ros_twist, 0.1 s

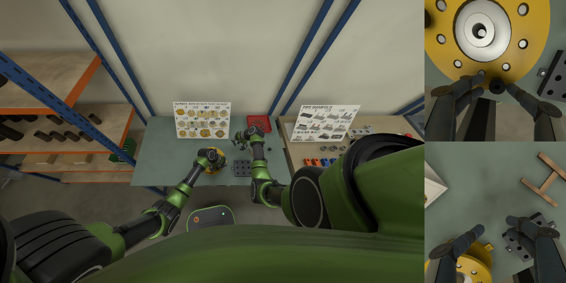R 536 -289 918, 0 0 -100, -66 -75 0, 34, tips 0 -26 145, 12 25 146, -12 25 147. L 409 -106 908, -1 3 -100, -4 -100 -3, 35, tips 0 27 145, 12 -26 147, -12 -26 146. Base. Head -11 60. Camera 99 -14 1828, 49 -9 -87, -19 -98 0

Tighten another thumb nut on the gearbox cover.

right_twist: {linear: {x: 0.000, y: 0.000, z: 0.000}, angular: {x: 0.00, y: 0.00, z: 0.00}}
right_gripper: {position: 0.034}
right_thumb: {thumb_x: 0.000, thumb_y: 0.000, thumb_z: 0.000}
right_index: {index_x: 0.000, index_y: 0.000, index_z: 0.000}
right_middle: {middle_x: 0.000, middle_y: 0.000, middle_z: 0.000}
left_twist: {linear: {x: 0.001, y: 0.003, z: -0.008}, angular: {x: -0.01, y: 0.02, z: 1.48}}
left_gripper: {position: 0.030}
left_thumb: {thumb_x: 0.000, thumb_y: -0.039, thumb_z: 0.000}
left_index: {index_x: 0.000, index_y: 0.056, index_z: 0.000}
left_middle: {middle_x: 0.000, middle_y: 0.051, middle_z: 0.001}
cmd_vel: {linear: {x: 0.000, y: 0.000}, angular: {z: 0.00}}
head: {pan: 0.00, tilt: 0.00}
